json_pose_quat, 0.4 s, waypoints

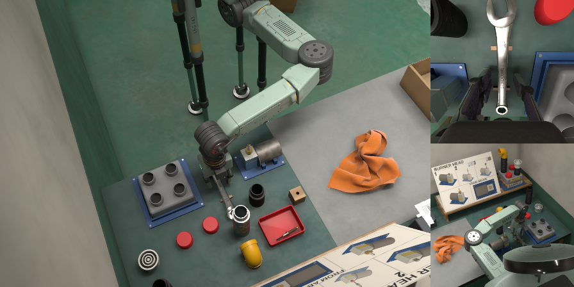R 687 -265 31, 0 0 -100, 4 -100 0, 44. Camera 1213 -384 1184, -49 12 -87, 35 93 -7
{"arm": {"position": [0.687, -0.265, 0.031], "rotation": [0.000, -1.000, -0.021, 0.001], "gripper": 0.044}}

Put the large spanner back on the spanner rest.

{"arm": {"position": [0.682, -0.261, 0.104]}}
